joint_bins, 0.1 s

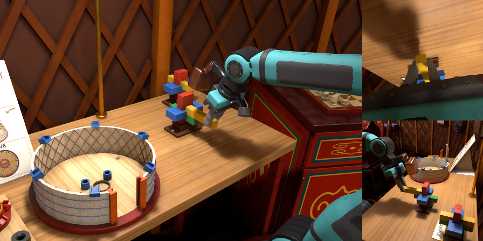R joints 10 -33 135 -3 54 7, 406 -73 88, 39 -11 -92, 28 96 0, 23. Camera -9 819 611, 44 -76 -48, -84 -53 7

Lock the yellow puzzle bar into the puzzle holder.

128 132 126 128 126 128 0
